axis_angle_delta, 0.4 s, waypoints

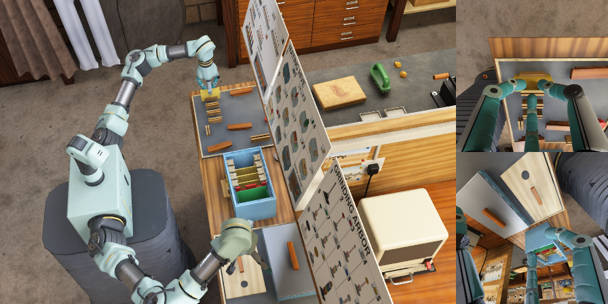R 484 -320 230, 13 34 -93, -50 84 23, 101, tips 0 -109 130, 29 16 146, -29 17 147. L 475 512 81, 0 0 -100, 87 50 0, 22, tips 0 19 146, 17 -10 147, -16 -9 146. Base. Camera 414 -936 1527, 5 60 -80, 98 -16 -7

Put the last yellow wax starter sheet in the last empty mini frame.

right position: 0.0 0.0 0.0; rotation: 1.00 -0.03 0.03 0.1; gripper: 10.2; thumb: 0.0 0.0 0.0; index: 0.0 0.0 0.0; middle: 0.0 0.0 0.0
left position: 0.0 0.0 -0.3; rotation: 0.40 -0.92 0.01 0.4; gripper: 2.1; thumb: 0.0 -0.3 0.0; index: -0.3 0.2 0.0; middle: 0.2 0.1 0.0
base: 0.0 0.0 0.0
